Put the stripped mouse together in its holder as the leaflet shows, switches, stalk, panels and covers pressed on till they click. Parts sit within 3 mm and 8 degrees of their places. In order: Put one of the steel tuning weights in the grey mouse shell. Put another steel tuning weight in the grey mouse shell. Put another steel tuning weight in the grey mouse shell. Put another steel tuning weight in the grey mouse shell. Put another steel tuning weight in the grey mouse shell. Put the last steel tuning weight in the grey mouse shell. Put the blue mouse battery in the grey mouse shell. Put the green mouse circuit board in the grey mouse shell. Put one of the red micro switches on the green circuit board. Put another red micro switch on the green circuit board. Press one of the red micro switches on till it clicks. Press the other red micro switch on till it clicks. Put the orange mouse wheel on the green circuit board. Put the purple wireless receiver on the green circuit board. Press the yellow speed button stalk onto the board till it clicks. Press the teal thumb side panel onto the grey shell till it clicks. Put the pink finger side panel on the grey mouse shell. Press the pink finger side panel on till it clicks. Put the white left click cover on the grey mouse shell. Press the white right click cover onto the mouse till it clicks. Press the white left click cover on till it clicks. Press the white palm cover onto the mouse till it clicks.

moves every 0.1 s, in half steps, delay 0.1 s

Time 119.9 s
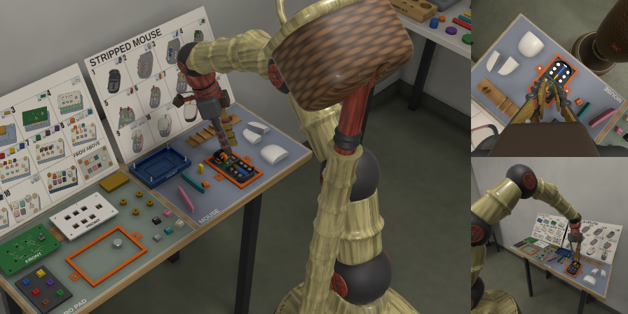C542 R511811613531595502509499400018e543694535

R484498488496420511500
R485496486494420511500
R482496488494420511500
R483496486492418510500
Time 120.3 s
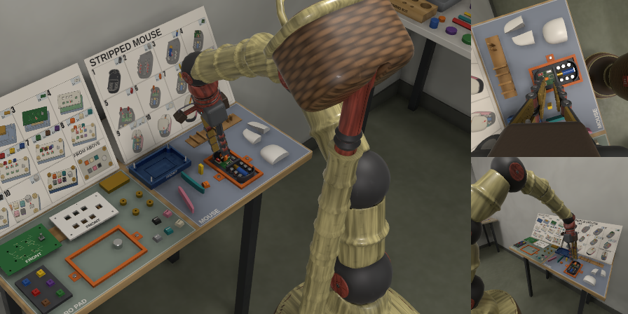C542 R507811611520597514561499421018e547689527

R485498486490418510500
R485496486488420508500
R485498486489420506500
R483498486489418504500
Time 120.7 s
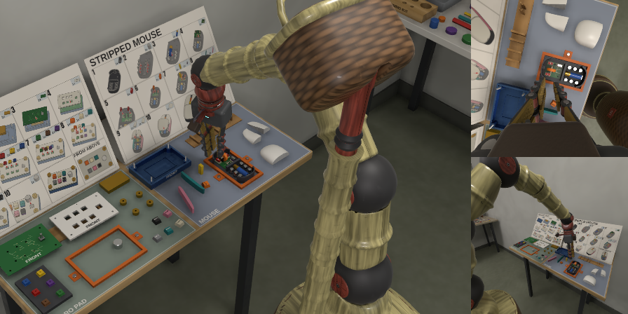C542 R503811608506599514594499466018e550687525

R483500486487418501500
R481500484487418501500
R481502484488418499500
R483508484488418497500
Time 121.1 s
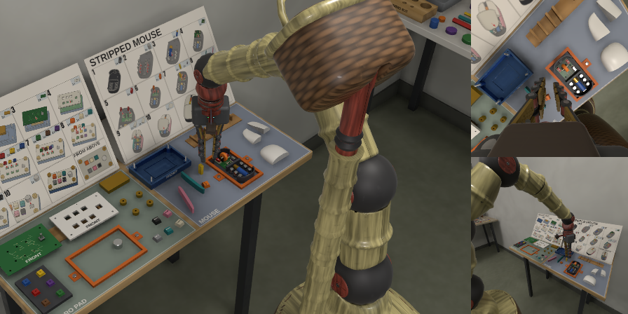C542 R499812605499600508598500522018e550687526

R483514484491424496500
R490520490492444498500
R497518495496468499500
R502510498498488500500
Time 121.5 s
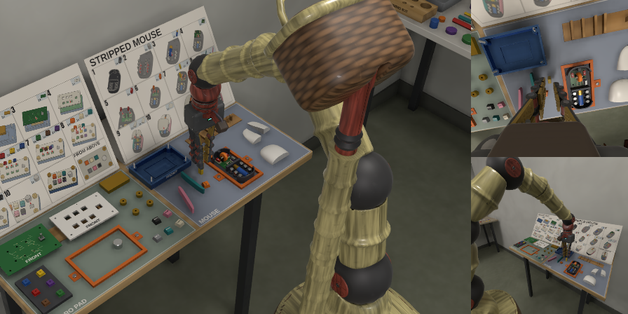C542 R496815603499600501578500563018e547690529

hold
hold
hold
hold
